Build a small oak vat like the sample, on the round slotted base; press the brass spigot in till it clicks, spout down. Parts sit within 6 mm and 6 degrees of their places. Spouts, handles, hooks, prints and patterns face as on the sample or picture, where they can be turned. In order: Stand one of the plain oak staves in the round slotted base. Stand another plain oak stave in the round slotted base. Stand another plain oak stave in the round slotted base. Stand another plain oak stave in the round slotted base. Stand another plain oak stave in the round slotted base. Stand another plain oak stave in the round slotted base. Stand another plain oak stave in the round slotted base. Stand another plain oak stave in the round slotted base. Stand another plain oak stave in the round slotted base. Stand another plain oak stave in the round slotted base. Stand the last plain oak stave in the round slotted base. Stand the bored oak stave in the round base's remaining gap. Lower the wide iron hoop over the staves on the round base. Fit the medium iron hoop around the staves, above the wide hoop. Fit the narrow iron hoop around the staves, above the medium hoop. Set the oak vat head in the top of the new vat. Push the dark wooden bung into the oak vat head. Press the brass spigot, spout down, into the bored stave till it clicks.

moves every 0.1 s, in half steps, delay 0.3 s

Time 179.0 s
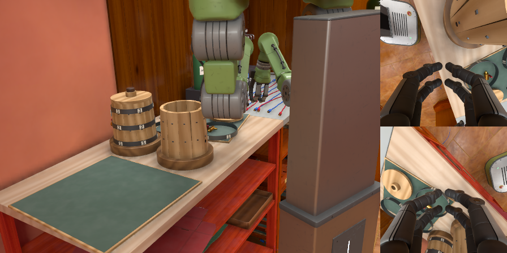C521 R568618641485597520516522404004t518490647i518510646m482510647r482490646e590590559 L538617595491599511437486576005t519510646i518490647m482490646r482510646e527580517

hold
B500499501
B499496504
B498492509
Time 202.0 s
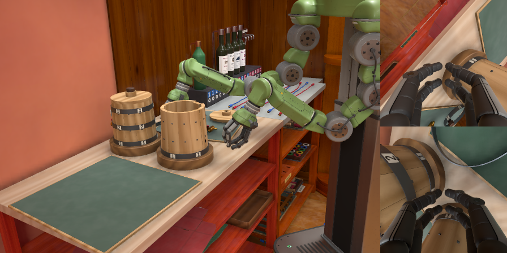C521 R472639642460590480588543521004t518490647i518510646m482511646r482490647e569610660 L533645584448585498417449478005t519510646i518490647m482490646r482510646e632628573

B501500489
B502501475
B504501461
B505502449
B506501439
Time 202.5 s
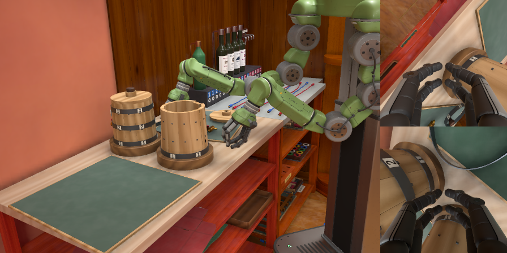C521 R472639646460590481588544520004t518490647i518510646m482511646r482490647e569610661 L532645586448585499417448480005t519510646i518490647m482490646r482510646e632628573

B506502430
B507502424
B507502421
B508501421
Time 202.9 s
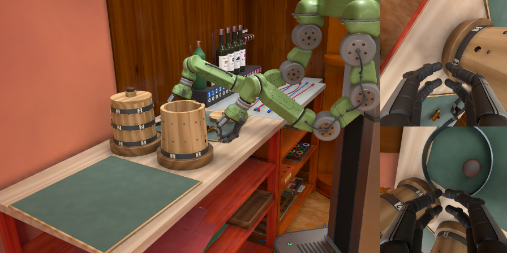C521 R476640672458590488590543506004t518490647i518510646m482511646r482490647e574610671 L526645604448585507415449492005t519510646i518490647m482490646r482510646e624628576

B507501423
B507502427
B506502435
B505501445
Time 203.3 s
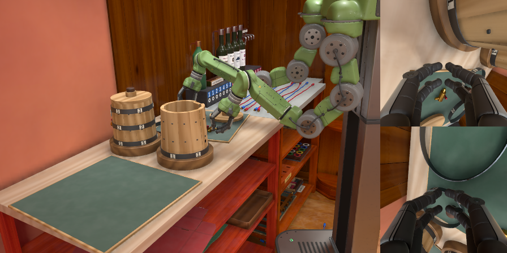C521 R489639710456590497589544486004t518490647i518510646m482511646r482490647e584610687 L523645632451585518415448512005t519510646i518490647m482490646r482510646e612628583

B504501457
B502501470
B501501484
L501500496
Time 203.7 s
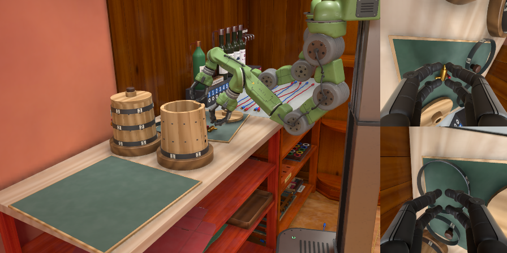C521 R505640737456590505585543470004t518490647i518510646m482511646r482490647e595610698 L525645655455585526418449527005t519510646i518490647m482490646r482510646e603628591

hold
hold
hold
hold
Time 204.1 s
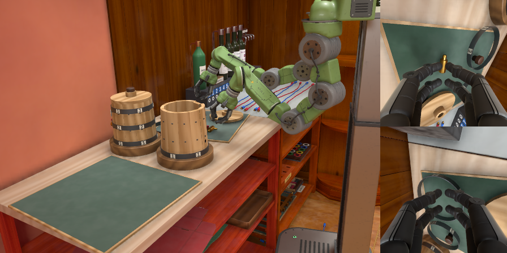C521 R510639743456590507584544467004t518490647i518510646m482511646r482490647e599610701 L526645660456585528420448530005t519510646i518490647m482490646r482510646e600628594

L500498500
R499500493499502496500 L492498509499500499500
R493504484499504490500 L478500520496500496500
R481510473496506482500 L456502541490500490500
R473514462494508475500 L437502561487500485500
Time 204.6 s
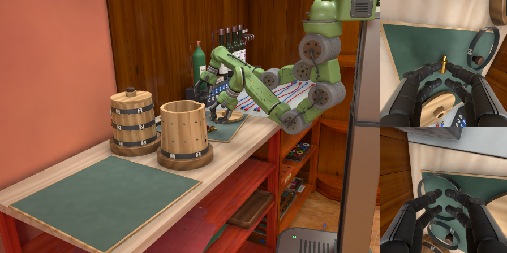C521 R509640743456590507584543467004t518490647i518510646m482511646r482490647e599610701 L526645660456585528420449530005t519510646i518490647m482490646r482510646e600628593

R467518454494510466500 L420502575484500482500
R466522449494512463500 L417502578484500482500
R470516454496512468500 L423500575484500485500
R479512462497510475500 L434500564486502486500
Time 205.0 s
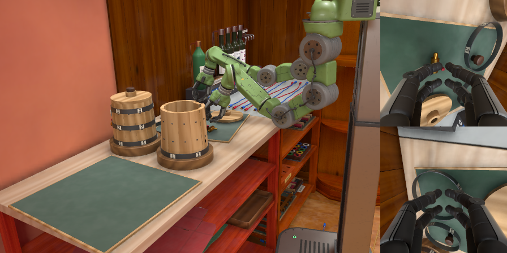C521 R506642738467594506587532462004t518490647i518510646m482511646r482490647e593605701 L517645668462589523416456533005t519510646i518490647m482490646r482510646e590623604

R490510473498506484500 L456502544490502490500
R497512486499502493500 L476506524497500494500
R503512491 L492512509
R503508497 L500512500
